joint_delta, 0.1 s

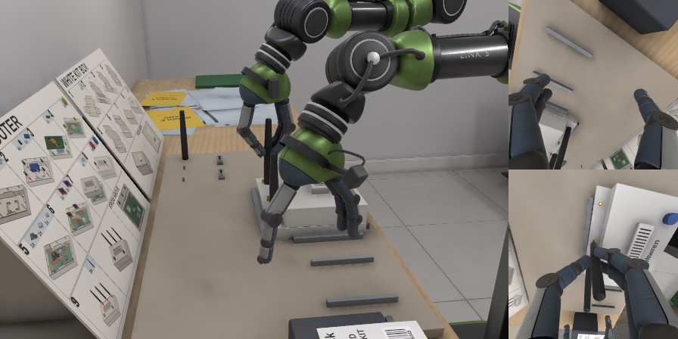R joints -27 8 84 -10 -55 -164, 534 -3 146, -2 0 -100, -97 -25 2, 4, tips 0 -11 145, 12 10 147, -12 10 146. L joints 1 -2 90 -19 -52 -149, 511 257 108, 0 0 -100, 91 42 0, 122, tips 0 70 145, 12 -69 146, -12 -69 146. Torso joints 776. Base. Camera 643 804 435, -10 -92 -38, -99 11 -1

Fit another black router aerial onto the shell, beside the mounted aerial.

R501504488501502499496t500512495i500489495m500490496 L500500500500500500499t500500500i500500501m500500500 B500500500
